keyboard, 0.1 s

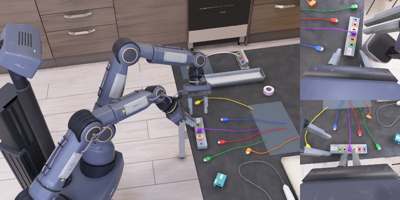R 93 1115 1009, 64 77 1, 9 -6 -99, 12. L 128 1136 1091, 2 86 -52, -99 -5 -12, 54. Camera 1204, -5 69 72, 100 7 0

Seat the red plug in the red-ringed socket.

R> a5 r5 s3 k1 q3 z10 L> d2 r12 s3 i1 q3 j2 x25
